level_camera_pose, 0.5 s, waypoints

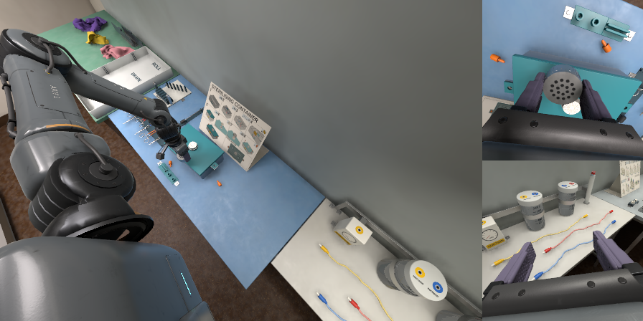R 275 648 -270, 94 35 4, 12 -21 -97, 94. L -281 767 411, 0 100 0, -77 0 64, 57. Base. Head 57 64. Camera 928, 0 90 45, 100 0 0
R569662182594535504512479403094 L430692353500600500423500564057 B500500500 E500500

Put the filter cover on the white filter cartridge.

L435696373500600500400500502047
